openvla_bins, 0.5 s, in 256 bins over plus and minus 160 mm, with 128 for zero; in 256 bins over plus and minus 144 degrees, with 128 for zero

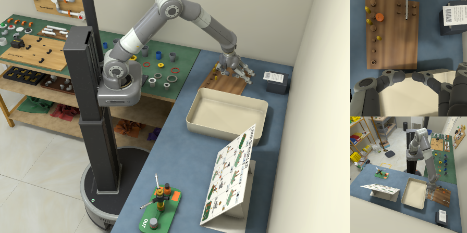R 315 -233 1982, 19 56 80, 88 26 -40, 14, tips 0 -20 158, 30 122 159, 0 17 161, -30 124 157. Base. Camera 1413, 0 -70 -71

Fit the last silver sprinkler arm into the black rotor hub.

176 80 214 128 128 128 23 128 128 128 128 128 128 128 128 128 128 128 128 128 128 128
